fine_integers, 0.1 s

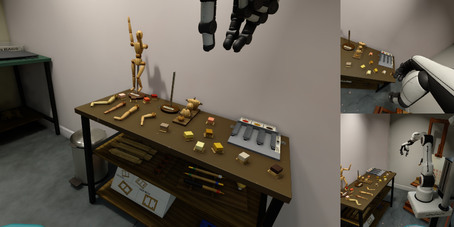R 104 -673 429, 1 -1 -100, 58 -82 2, 50, tips 22 31 177, 33 103 178, 9 102 178, -14 57 94, -30 55 85. Base. Camera -299 -556 450, 90 -7 -43, -3 -99 11
10446,-67250,42855,29809,9473,99,5029,2159,3091,17691,3350,10251,17829,854,10249,17801,-1373,5737,9398,-3003,5550,8477,0,0,0

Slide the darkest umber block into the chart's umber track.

10494,-67358,42744,29857,9499,95,5023,2175,3070,17696,3347,10177,17776,851,10269,17807,-1376,5739,9407,-3003,5525,8454,1525,-3304,1
